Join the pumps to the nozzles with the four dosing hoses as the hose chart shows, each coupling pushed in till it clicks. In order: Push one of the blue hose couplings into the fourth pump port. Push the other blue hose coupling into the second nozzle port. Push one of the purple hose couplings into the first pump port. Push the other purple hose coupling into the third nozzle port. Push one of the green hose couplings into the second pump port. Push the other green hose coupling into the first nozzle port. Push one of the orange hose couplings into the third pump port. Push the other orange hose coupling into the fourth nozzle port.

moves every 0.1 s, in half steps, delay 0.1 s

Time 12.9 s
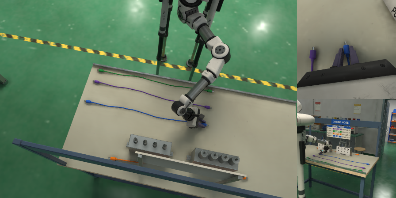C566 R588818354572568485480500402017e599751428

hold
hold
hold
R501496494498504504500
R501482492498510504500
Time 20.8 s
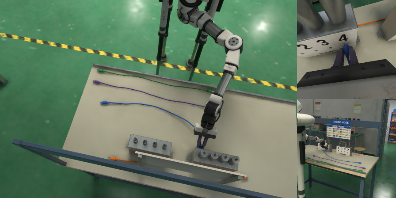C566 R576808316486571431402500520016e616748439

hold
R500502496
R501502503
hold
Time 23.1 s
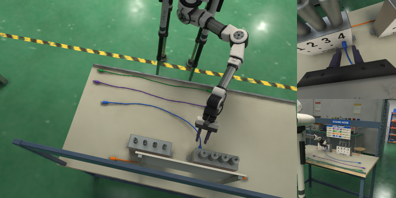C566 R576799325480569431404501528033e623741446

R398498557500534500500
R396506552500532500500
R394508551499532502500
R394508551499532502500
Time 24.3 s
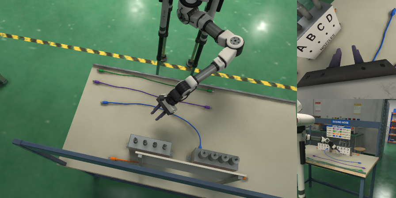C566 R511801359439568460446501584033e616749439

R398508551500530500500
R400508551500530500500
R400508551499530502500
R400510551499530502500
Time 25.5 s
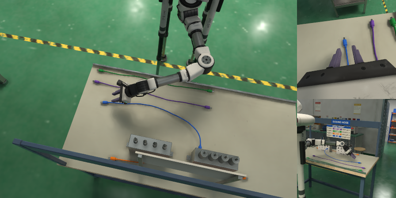C566 R452807389426567502503500600033e579765422

hold
hold
hold
R486508498
R470520493
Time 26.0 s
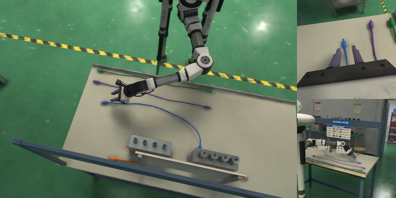C566 R452807389426567503504500600033e578765422

R458532492500498500500
R456538491
R468538494
R482534496
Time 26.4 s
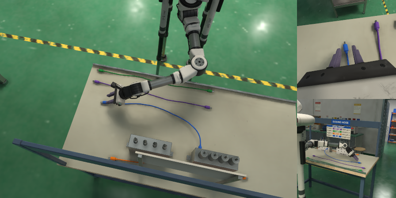C566 R443813388426567503504500600033e570768421

R492528499
R496524500
R497514501
R500504500
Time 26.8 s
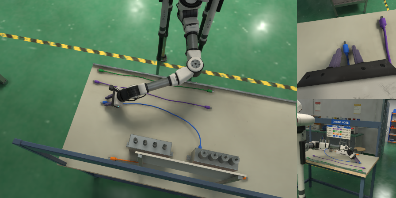C566 R441819387426567502503500600033e567772421

hold
R500500500500500500466
R500500500
hold
hold
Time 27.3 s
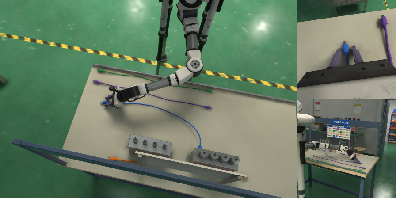C566 R441820387426567502503500600032e566772421

hold
hold
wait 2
R508482497500496500500
R514462493500492500500
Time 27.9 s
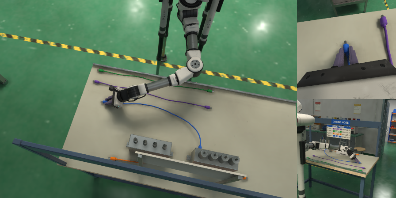C566 R441820387426567502503500600016e566772421

R525444487500484500500
R533436484502474501500
R547446477502468501500
R563462471501466498500
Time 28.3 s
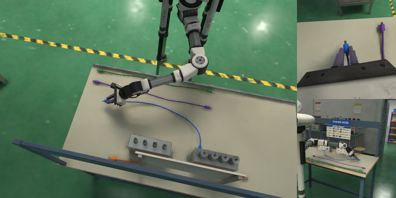C566 R446809384426567493491500600016e573762421

R577480466501464498500
R583490463500464500500e554430522
R585496462502464501500
R588498461503464499500
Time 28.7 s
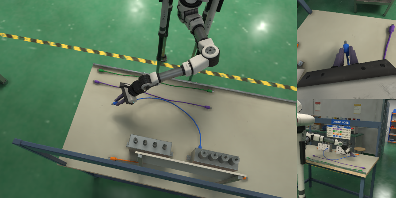C566 R462803377431567473465500594016e584746424

R590500461501464498500
R590500461501464498500
R590498461500464500500
R590500461500462500500
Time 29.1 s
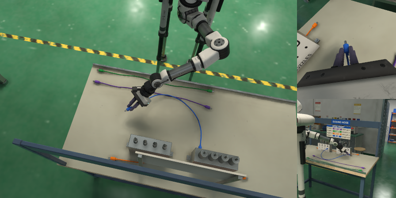C566 R481803369441567456441500581016e595738429

R592500462500462500500e543500522
R592498462500464500500
R592498460501464498500
R588502461503464499500
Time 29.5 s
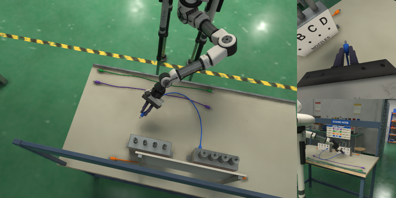C566 R501802361455567441421500561016e605739434

R581504457500462500500e521504512
R568508452500464500500
R541516444501466498500
R516524441501470498500
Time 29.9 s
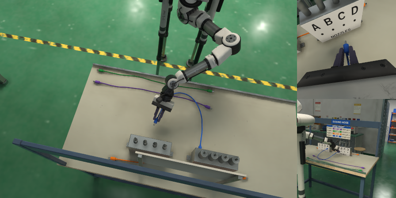C566 R519803352472567431407500538016e610740436

R499524449500480500500
R495518463500490500500
R497508481
R498502495
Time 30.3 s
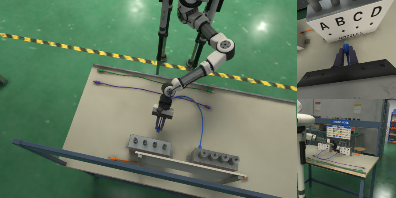C566 R520808341483568428403500523016e603746431

hold
hold
R499500502500498500500
hold
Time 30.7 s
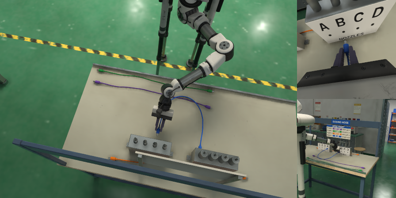C566 R520808340484567428402500522016e602746431

hold
hold
R496500485
R493500473500498500500
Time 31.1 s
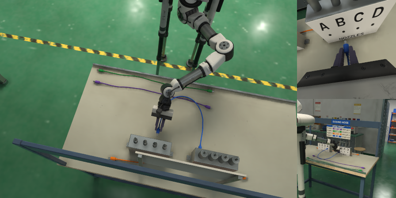C566 R520808340484567428402500521016e602746431

R491500467500496500500e473498488
R492500468498496499500
R494500473
R498500479
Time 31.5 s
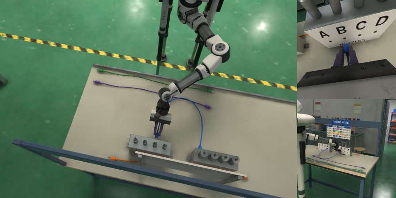C566 R518808333486567427402500519016e597746428

R497500483
R496500485
R497500483
hold
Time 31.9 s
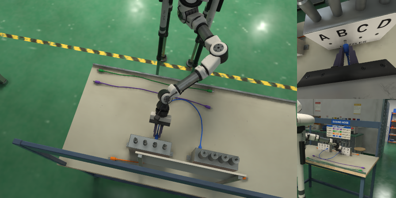C566 R518808331486568428402500519016e594747427

R498500484
hold
R498500486
R499498493
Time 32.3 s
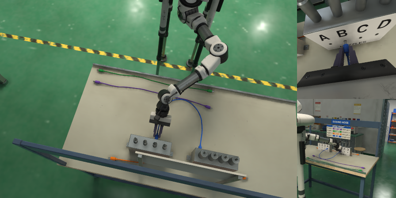C566 R518808331486568428402500519016e594747427

R501498503
R502496510
R502496514
R502498510
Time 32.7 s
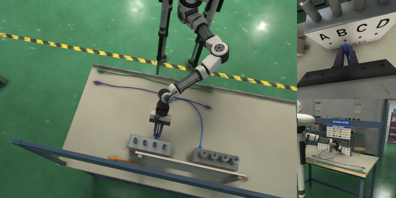C566 R518807332486567427402500519016e596747428

hold
hold
hold
hold
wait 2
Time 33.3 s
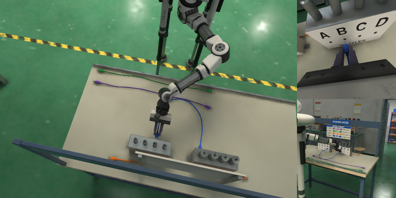C566 R518807333486567427402500519016e597747428

R500500496
R498500490
R497500488
R497500488
R499500488
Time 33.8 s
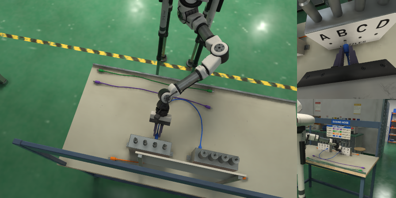C566 R518807332486567427402500519016e595747428

R499500488
hold
hold
R500500496500500500500
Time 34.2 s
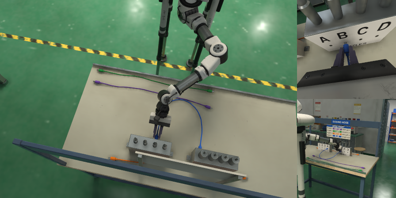C566 R518807330486567427402500519016e594748427

hold
hold
R497500488
R496500480
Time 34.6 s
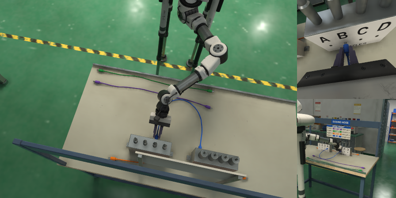C566 R518807330486568428402500519016e594748427

R496500479
R497500477
R496500479
hold
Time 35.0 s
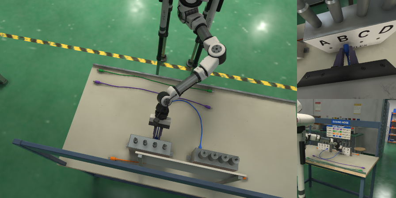C566 R517807328486569429402500519016e592748426

R500498496
R501498503
R500498504
hold
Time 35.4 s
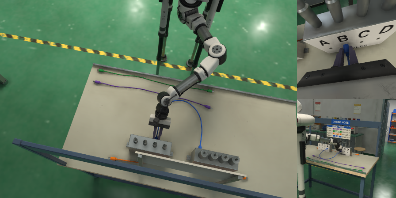C566 R517807328486568428402500519016e593748426

hold
R499498502500500500518
R500498500
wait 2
R500500500
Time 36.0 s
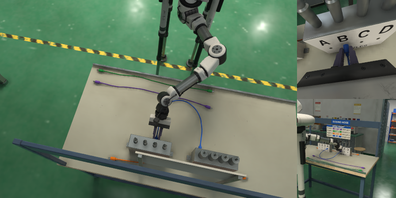C566 R517807328486567427402500519023e593748426

hold
hold
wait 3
R503486512
R507470527500498500500e517468512
